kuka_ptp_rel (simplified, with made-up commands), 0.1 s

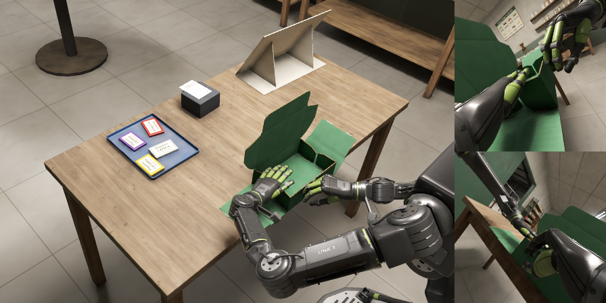R joints 9 21 -61 124 -31 -45 47, 370 73 855, 54 36 -76, 62 44 65, 15, tips 15 32 125, 23 62 125, 6 62 126, -10 40 66, -21 39 60. L joints 48 46 -70 80 139 -47 -84, 471 109 809, -2 -53 -85, -23 83 -51, 28, tips 54 -105 74, 27 -144 97, 4 -153 102, -17 -144 97, -41 -122 86. Torso joints 401. Base. Camera -57 936 1921, 50 -53 -69, -70 -71 5

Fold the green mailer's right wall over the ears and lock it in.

R: GRIP(16.1)
R: SET_thumb({thumb_x 0.0, thumb_y -1.1, thumb_z 0.0})
R: SET_index({index_x 0.0, index_y 0.9, index_z 0.0})
L: GRIP(30.2)
